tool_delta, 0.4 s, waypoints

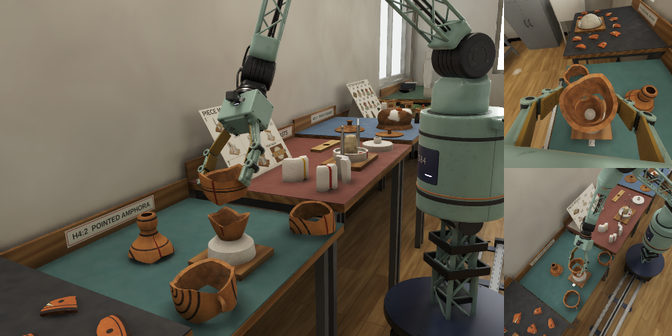R -85 299 1020, -29 71 -64, -78 21 59, 125. Base. Camera 1235, -1 26 97, 100 5 0

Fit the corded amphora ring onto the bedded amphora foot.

R495496517502500499490 B500500500
